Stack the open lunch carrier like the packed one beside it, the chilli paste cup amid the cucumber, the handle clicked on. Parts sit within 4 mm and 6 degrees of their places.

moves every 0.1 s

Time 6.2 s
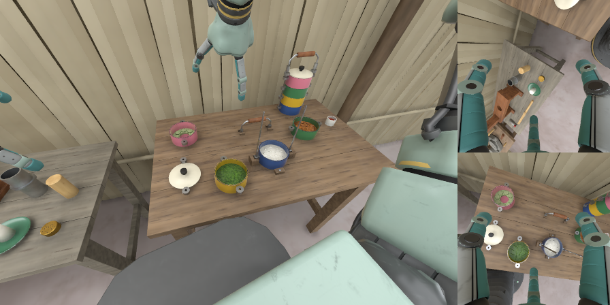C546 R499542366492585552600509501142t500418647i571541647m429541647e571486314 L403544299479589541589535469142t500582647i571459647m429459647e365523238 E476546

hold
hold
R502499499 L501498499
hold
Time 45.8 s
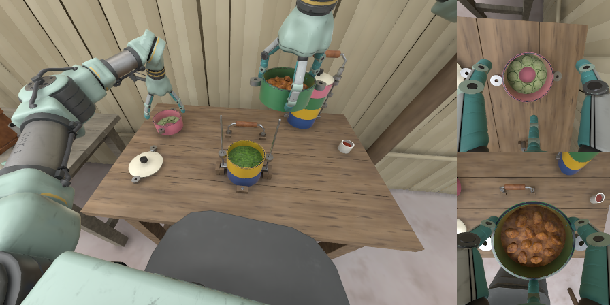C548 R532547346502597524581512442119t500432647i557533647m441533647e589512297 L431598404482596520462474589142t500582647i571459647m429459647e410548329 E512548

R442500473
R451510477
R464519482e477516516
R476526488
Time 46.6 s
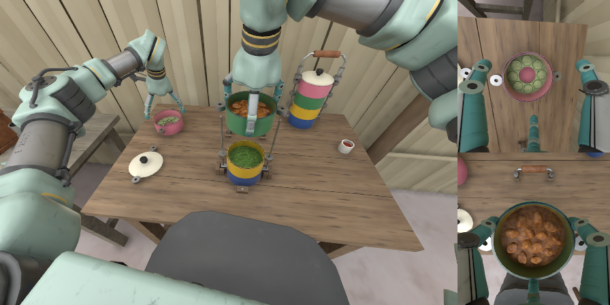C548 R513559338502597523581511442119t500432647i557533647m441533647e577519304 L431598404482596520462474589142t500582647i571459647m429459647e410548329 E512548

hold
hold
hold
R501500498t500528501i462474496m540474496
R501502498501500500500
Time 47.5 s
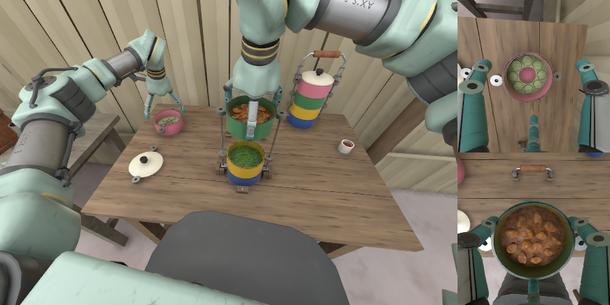C548 R514562338503597524581512442119t500432647i558533647m441533647e577521305 L431598404482596520462474589142t500582647i571459647m429459647e410548329 E512548

R501505499
R501505499
R501505498
R501504498
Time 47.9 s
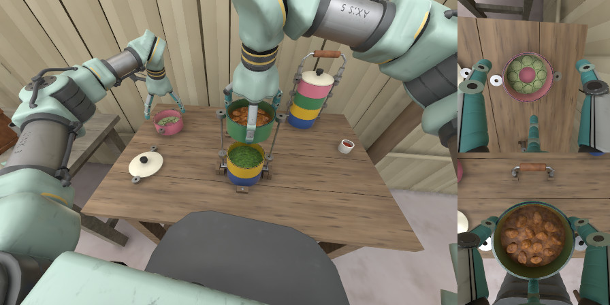C548 R514564338503597524581512442119t500432647i558533647m441533647e578522305 L431598404482596520462474589142t500582647i571459647m429459647e410548329 E512548

hold
hold
hold
R500505498
R500515498
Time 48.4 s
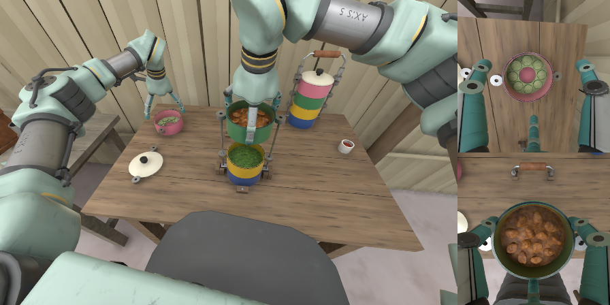C548 R514565338503597524581512442119t500432647i558533647m441533647e578523306 L431598404482596520462474589142t500582647i571459647m429459647e410548329 E512548

R501529498
R501538499
R501542499
R501541499e503535507
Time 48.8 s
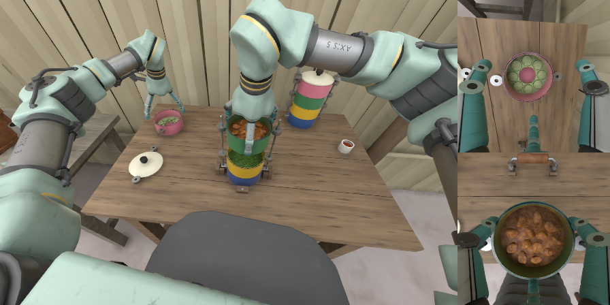C548 R514575338503597524581512442119t500432647i558533647m441533647e579531308 L431598404482596520462474589142t500582647i571459647m429459647e410548329 E512548

R501535498
R500529498
R500521498
R500516498t500521501i471480499m530480499
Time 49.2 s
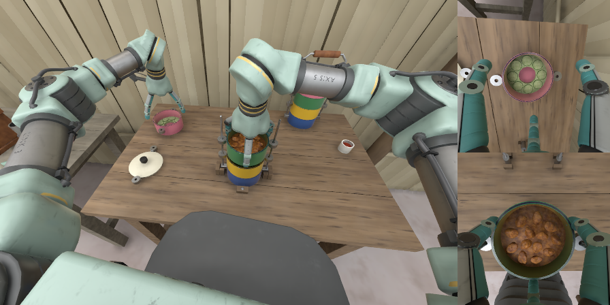C548 R514588338503597524581512442119t500432647i558533647m441533647e580540309 L431599404482596520462474589142t500582647i571459647m429459647e410548329 E512548

R501509498t500507501i490493501m510493501
Rt500499500i501500500m499500500
Rt500498500i502501500m498501500
Rt500498500i503502500m498502500
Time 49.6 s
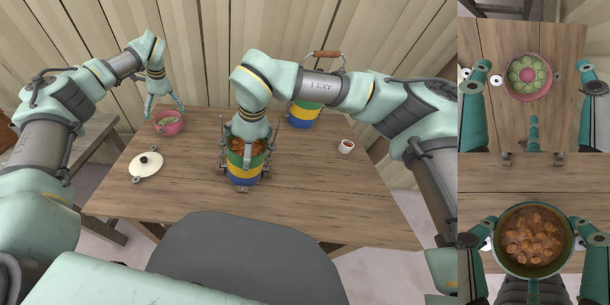C548 R514591338503597524581512442125t500428647i560534647m439534647e580542310 L431598404482596520462474589142t500582647i571459647m429459647e410548329 E512548

Rt500497500i503502500m497502500
Rt500492500i508505500m493505500
Rt500494500m494504500
hold
Ri501501500
hold
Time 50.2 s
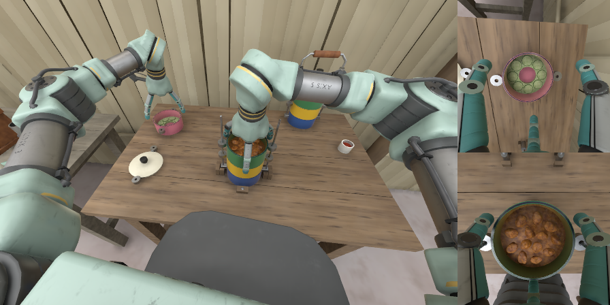C548 R514591338503597524581512442141t500421647i568539647m432539647e580542309 L431599404482596520462474589142t500582647i571459647m429459647e410548329 E512548

hold
hold
R501490499 L501506499497500501500
R501480499 L501515500494499502500
R500464499 L502527500488499504500
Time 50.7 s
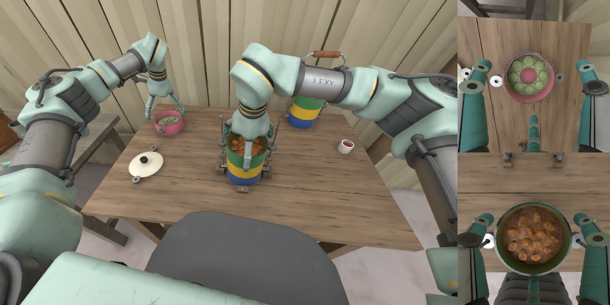C548 R514589338503597524581512442141t500421647i568539647m432539647e580540309 L431600404481597518462476589142t500582647i571459647m429459647e412549330 E512548

R501453499t500504500i496498500m504498500 L502533501485498505500
R503448499501500500500t500512500i490494500m511494500 L502534500487499505500
R508448500i490495500 L502531499t500496500i496502500m504502500
R518455503502500500500t500509500i490495500m510495500e510474489 L500525497t500488500i490506500m511506500
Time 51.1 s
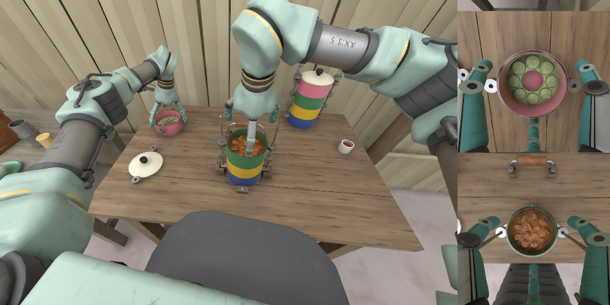C548 R515572338503597525581512443119t500432647i559534647m442533647e579529307 L431613404476597503462488591142t500580647i569461647m431460647e425553334 E512548

R529461506502500500500t500505500i491495500m510494500 L500518497
R546471511505500500500t500504500i490494500m510494500 L500510497t500490499i491505499m509505499
R560479515507500500500t500505500i491494500m510494500 Lt500494499i491505499m501501499
R570492517509500499500t500507500i490494500m510494500 Lt500494500i491505500m497498500
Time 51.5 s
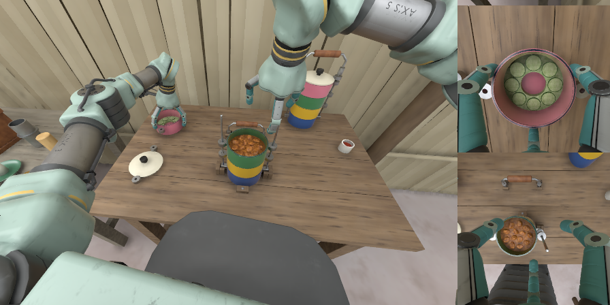C548 R527562342503596529581515443101t500437647i549528647m451528647e589522301 L431617404476597503462488592123t500569646i560466646m439465646e425556334 E512548

R573502518510500499500t500508500i490494500m510494500 Lt500501502i493504502m508505502
R572513518511500499500t500509500i490495500m509495500 Lt500488503i479513502m527515501
R571520518510500499500t500509500i496498500m504498500e552530473 Lt500474502i465522498m540523497
R570526517508500498500t500509500i496498500m504498500e547533473 Lt500468501i460523496m541523496
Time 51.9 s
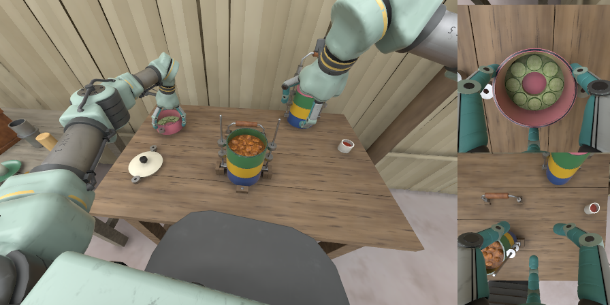C548 R553566349504591541581521446078t500449647i539523647m461522647e608528292 L431617404476597503462488591119t500569647i558468647m442466647e425556334 E512548

R569529517505501497500t500508500e541534474
R568531517t500501499i495497499m505497499 Lt500470501i460523496m539524497
R567532518500501497500t500511498i483490496m516491496
R567534518498501497500t500503499i497498499m503498499 Li461524496
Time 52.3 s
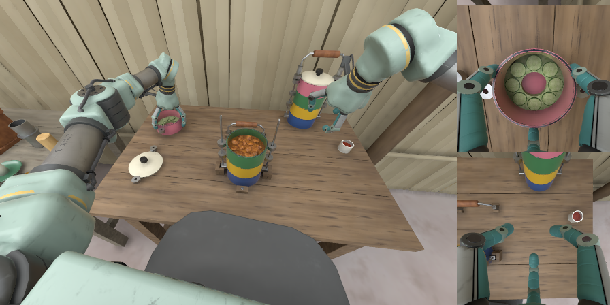C548 R576577355507590543581520445058t500457646i530517645m470517645e620538283 L431617404476597503462488591119t500568648i557467647m442466647e425556334 E512548

R566535518496501496500t500514498i487493497m512493497
R565536517494501497500t500499501i508505502m492505502 Li461525496m538525497
R563535517493501497500
R560535516493501497500
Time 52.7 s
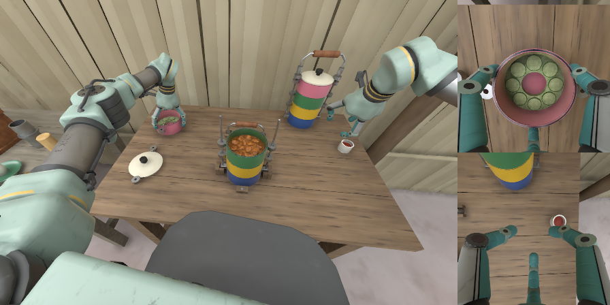C548 R595588360510592538581514444059t500460646i531518646m468518646e625544278 L431617404476597503462488592119t500569648i557468647m441466647e425556334 E512548

R555533515495501497500
R546528512496501498500i502501500m498501500
R538522510 Lt500471501i462526496m538526497
R532518508
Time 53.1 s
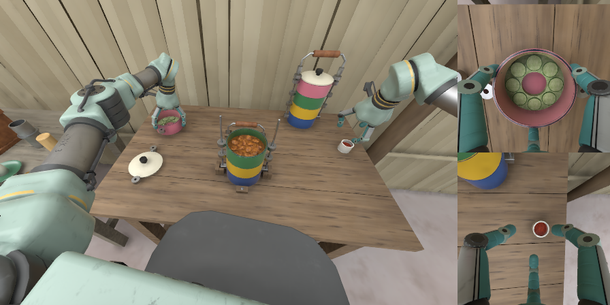C548 R612598365512594532581509442067t500458647i536521647m464521647e625549278 L431617404476597503462488592119t500569648i557468647m441466647e425556334 E512548

R527516507500500499500
R519511504
hold
Li463527495m537526496
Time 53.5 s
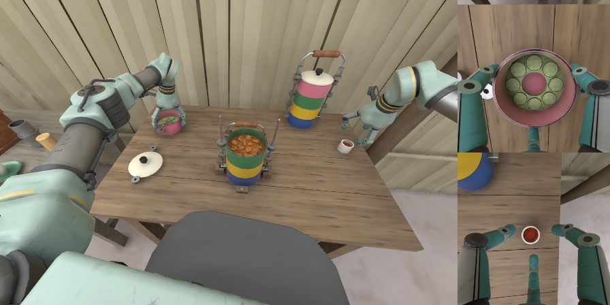C548 R619603367513594532581508442068t500458647i536521647m464521647e625551279 L431617404476597503462488592119t500569648i557468647m441466647e424556334 E512548

R500499499500500500500
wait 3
Lm536527496
hold
R498498499
hold
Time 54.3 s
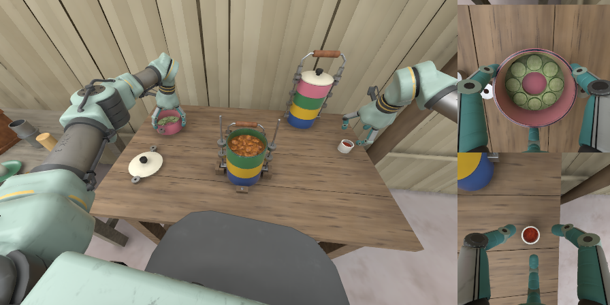C548 R619603367513594532581508442068t500458647i536521647m464521647e625551279 L431617404476597503462488592119t500569647i557468647m441467647e425556334 E512548

hold
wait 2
L501491497t501471501i464528496m535527497
L501482497
L504468495500501500500
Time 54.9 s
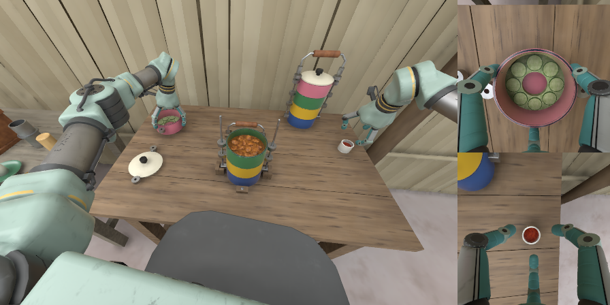C548 R619603367513594532581508442068t500458647i536521647m464521647e625551279 L431615404476597503462488592119t500570647i557469647m441467647e424555334 E512548

L507456492500502500500
L516445484499506499500
L524439478499511498500
L533437471498517498500
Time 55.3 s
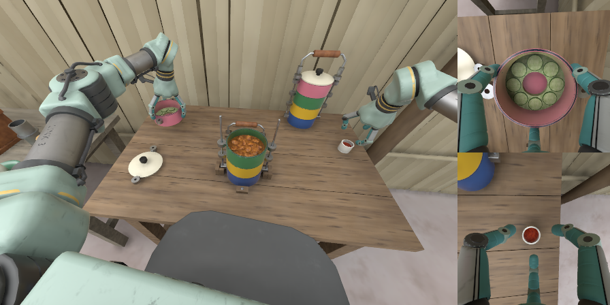C548 R619603367513594532581508442068t500458647i536521647m464521647e625551279 L436600401477597504467489594119t500570647i557469647m441468647e421545333 E512548

L537438467498523497500e490468493
L541440464498528497500t501470501i465528495m534525497e493467492
L543443462498531497500e496469492
L545445461498533497500
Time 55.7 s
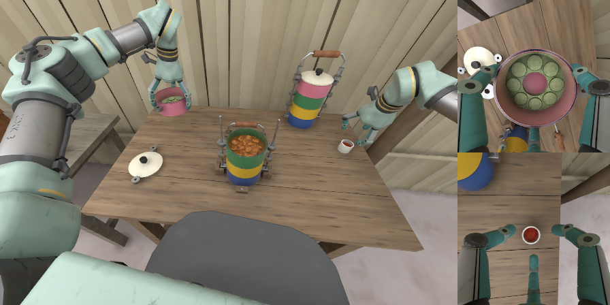C548 R619603367513594532581508442068t500458647i536521647m464521647e625551279 L447583392481598507490491599119t500570647i557469647m441468647e416534330 E512548

L546447460498534497500
L548448459499534497500t501470501i466529495
L549451458500534498500
L550453457500534499500
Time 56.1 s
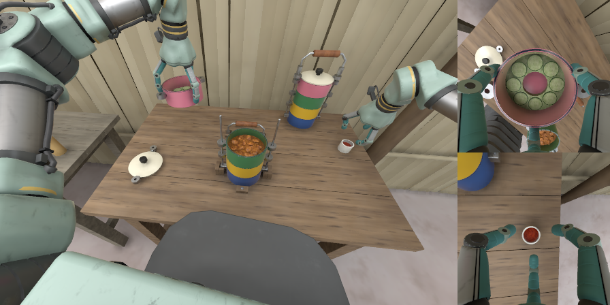C548 R619603367513594532581508442068t500458647i536521647m464521647e625551279 L462566379488599512528492596119t500570647i557469647m441468647e417523327 E512548

L551456456501535499500
L553460455501534499500
L554465454502534499500t501470501m533525497
L556473452502533500500e530485501
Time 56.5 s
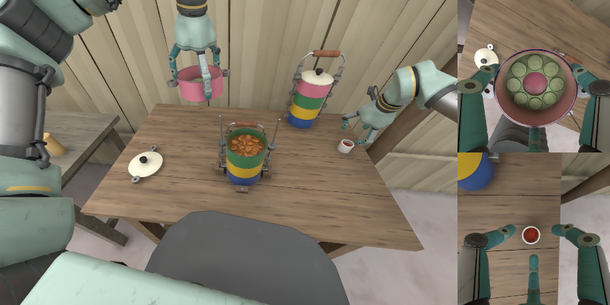C548 R619603367513594532581508442068t500458647i536521647m464521647e625551279 L482550363495598518567490574119t500570647i557469647m441468647e423513325 E512548

L557480451503531500500
L556490452503527501500
L553499455502522501500t501470501i466529495m532525498
L546509461502515500500
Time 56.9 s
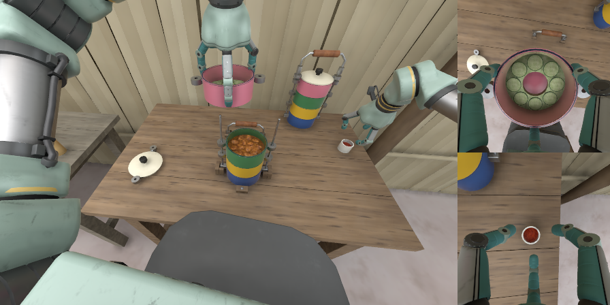C548 R619603367513594532581508442068t500458647i536521647m464521647e625551279 L499546349500598521586489551119t500570647i557470647m441468647e434510326 E512548

L537517468501510500500
L526524477501506499500
R498498499 L516527485
L507525492
